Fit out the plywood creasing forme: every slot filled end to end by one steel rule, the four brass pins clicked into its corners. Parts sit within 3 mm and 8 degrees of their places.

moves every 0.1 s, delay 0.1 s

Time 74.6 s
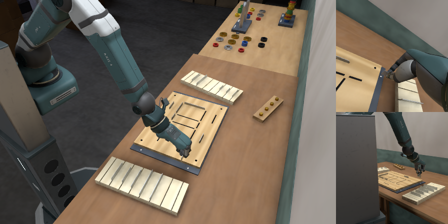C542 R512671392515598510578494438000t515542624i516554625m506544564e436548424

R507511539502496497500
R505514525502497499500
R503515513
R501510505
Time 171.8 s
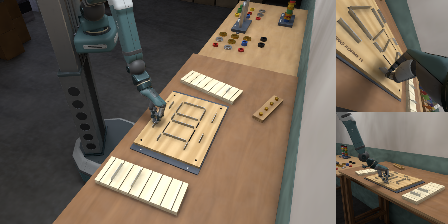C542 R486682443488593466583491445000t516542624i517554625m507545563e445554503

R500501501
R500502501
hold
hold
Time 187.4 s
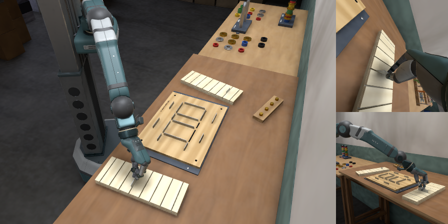C542 R472679373478593472568494427000t514541624i516553625m506544569e435589480

R520478521500497499500t502510496i502490496m500500497
R529485530500496499500
R535493536501496498500
R536498538501496497500t502509497i502489496m500500497
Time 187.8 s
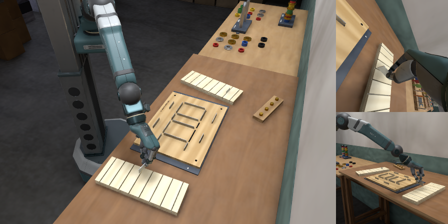C542 R480671381480594471571493430000t515542623i517553625m506544566e438578484

R537500538500495498500
R538500538500494498500
R538500539501494498500m500501499
R538500539501495498500
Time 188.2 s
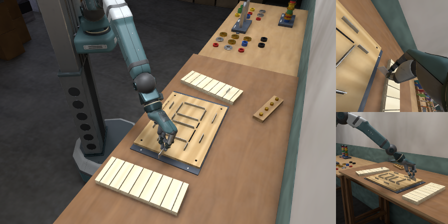C542 R497671399487594470576490436000t515541624i517553625m506544563e445570491

R538500539501495497500
R538500538501494497500
R537502537501494498500
R532505533501495498500
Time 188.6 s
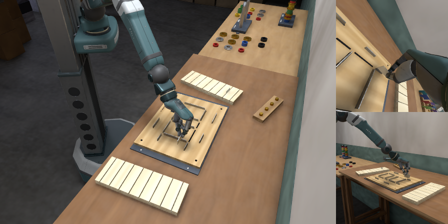C542 R511671413492595470580488442000t515541624i517553625m506545563e451566498

R526509527501496498500
R518513518501497499500
R510514510
R504509504
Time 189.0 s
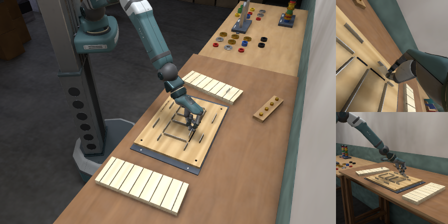C542 R523675425496596471584487447000t515541624i517553625m506545563e457567501

hold
hold
hold
R500500499500501499500
R499501498501502498500
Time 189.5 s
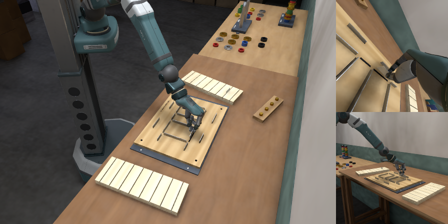C542 R523677426496596471584487447000t515541624i517553625m506545563e458568501

R499501498502503498500
R499501498502503498500
R499501499
R500502500
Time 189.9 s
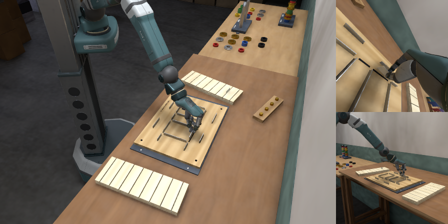C542 R523677425498596473582486444000t515541624i517553625m506545563e457569501

R500503500
R500504500
R500506500
R500507500
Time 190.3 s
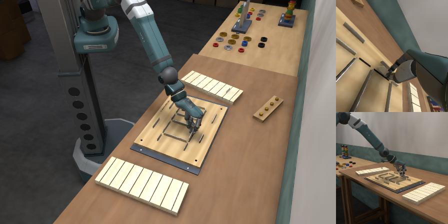C542 R523679425498596473581486443000t515541624i517553625m506545563e458570500

R500507500
R500505500
hold
R500501500
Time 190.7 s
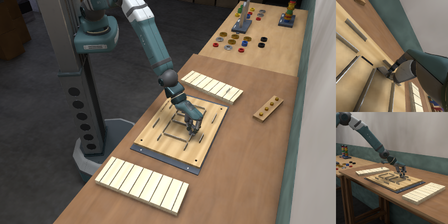C542 R523681425498596473581486443000t515541624i517553625m506545563e458572500

R500502501
R500503501t503509497
R500502501
hold
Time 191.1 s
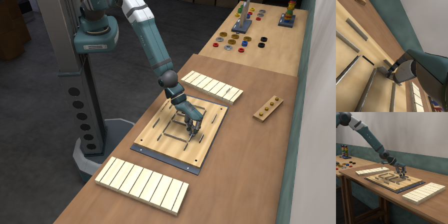C542 R523682425498596473581486443000t516541624i517553625m506545563e458572499

hold
Rt501505498i500495498
Rt499500500i500499500
R500499500t500498500i500502500
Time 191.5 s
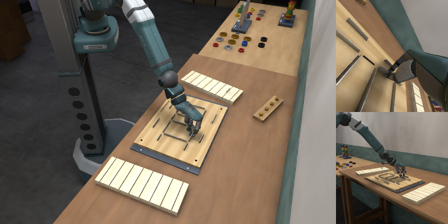C542 R523682425498596473581486444000t516541624i517553625m506545563e458572499

Rt500496500i500504500
Rt501496500i500505500
Ri500504500
Rt500497500i499503500m500499505
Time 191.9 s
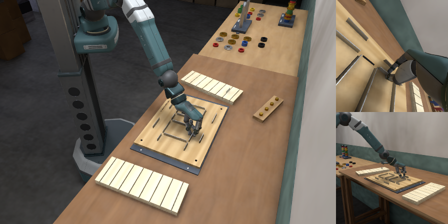C542 R523682425498596473581486443000t516537624i517558625m506545563e458572499

Ri499502500m500499504
Rt499498500m500498505
Ri499501500m500500506
hold
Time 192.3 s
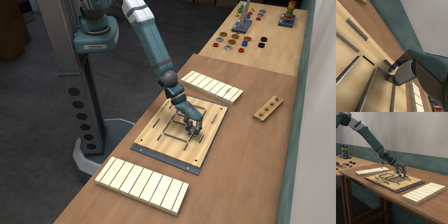C542 R523682425498596473581486443002t516534624i516560625m507543568e458572499

R500491501t500499501m500501504
R501481502
R508475511501498500500m500500502
R516475524501496501500
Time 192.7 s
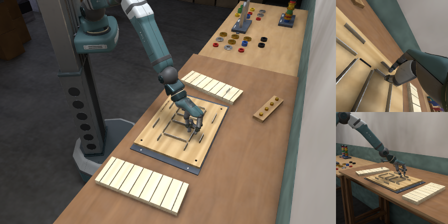C542 R523677426498596473581486444004t515533625i516561625m507544573e458569500

R524482535501494501500
R528491542502493501500
R530498545502492501500
R531500545502492501500
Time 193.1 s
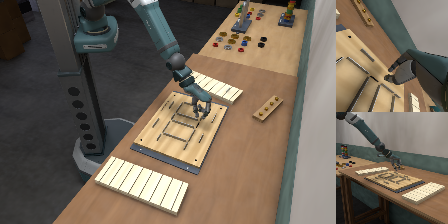C542 R532671439499597475586488450004t515533625i516561625m507543574e460562508

R532499545502492501500
R532499546502492501500
R531500547502492501500
R531500547502492501500
